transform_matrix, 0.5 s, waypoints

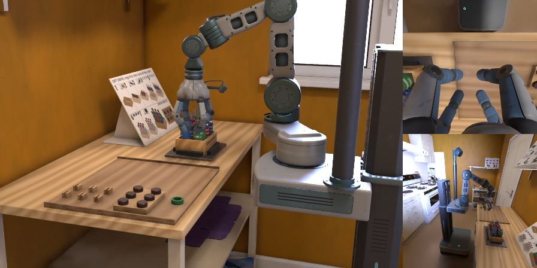R 420 -108 961, 1 0 -100, 69 72 0, 44, tips 0 -31 157, 31 0 157, 0 31 158, -31 0 157. Base. Camera -69 1365 1331, 29 -93 -25, -95 -30 1
matrix: -0.721 0.693 0.009 0.420 0.693 0.721 -0.004 -0.108 -0.009 0.004 -1.000 0.961; gripper: 0.044; thumb: 0.000 -0.031 0.157; index: 0.031 0.000 0.157; middle: 0.000 0.031 0.158; ring: -0.031 0.000 0.157
base: 0.000 0.000 0.000

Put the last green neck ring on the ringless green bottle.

matrix: -0.722 0.692 0.002 0.386 0.692 0.722 0.003 0.083 0.001 0.004 -1.000 0.931; middle: 0.000 0.032 0.157
